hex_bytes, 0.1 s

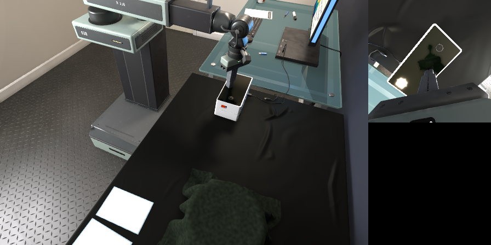R 207 595 753, 1 100 0, -87 1 -50, 0. Camera 689, 1 75 66, 100 -1 0

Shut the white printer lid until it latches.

8057FE7F2800800800F45
